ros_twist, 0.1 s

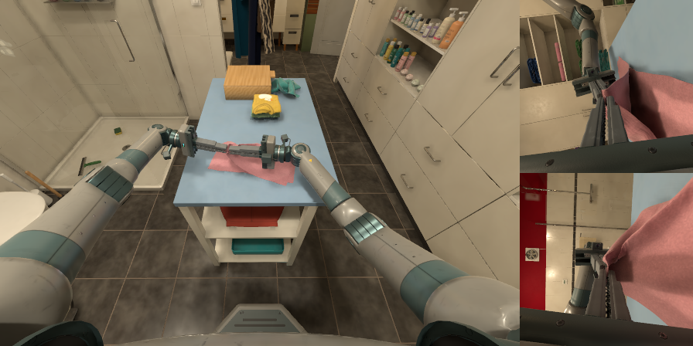R 701 106 97, 17 98 -7, -10 -5 -99, 3. L 711 142 96, -14 -98 -14, 2 14 -99, 5. Base. Head 0 50. Camera 134 1 638, 64 0 -77, 0 -100 0

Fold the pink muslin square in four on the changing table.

right_twist: {linear: {x: 0.000, y: 0.000, z: 0.000}, angular: {x: 0.00, y: 0.00, z: 0.00}}
right_gripper: {position: 0.004}
left_twist: {linear: {x: -0.004, y: -0.004, z: 0.005}, angular: {x: 0.00, y: 0.00, z: 0.00}}
left_gripper: {position: 0.000}
cmd_vel: {linear: {x: 0.000, y: 0.000}, angular: {z: 0.00}}
head: {pan: 0.00, tilt: 0.00}
